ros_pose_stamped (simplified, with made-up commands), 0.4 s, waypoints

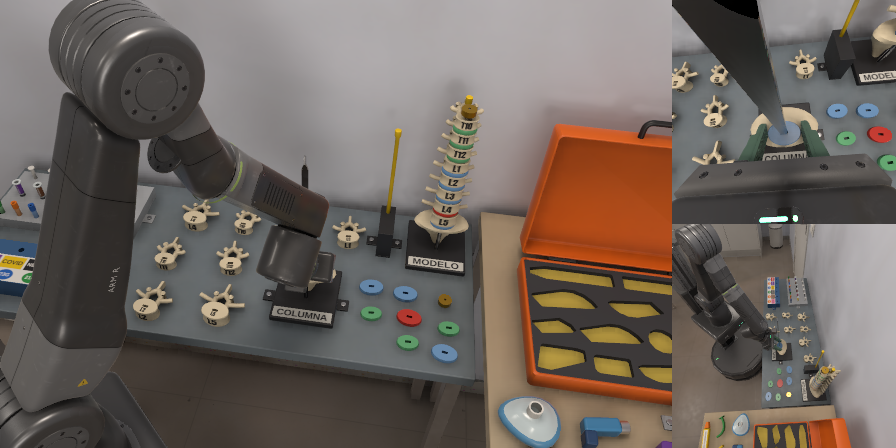R 518 67 105, 45 39 -80, 65 -76 0, 47. Base. Camera 110 -445 903, 47 50 -72, 75 -66 3
pose: {position: {x: 0.5179, y: 0.0668, z: 0.1045}, orientation: {x: -0.890, y: -0.329, z: -0.297, w: 0.111}}
gripper: {position: 0.0470}
base: {forward: 0.0000, left: 0.0000, turn_left: 0.000}

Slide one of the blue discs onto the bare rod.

pose: {position: {x: 0.5179, y: 0.0668, z: 0.1025}, orientation: {x: -0.889, y: -0.329, z: -0.296, w: 0.112}}
gripper: {position: 0.0590}
base: {forward: 0.0005, left: -0.0002, turn_left: 0.000}
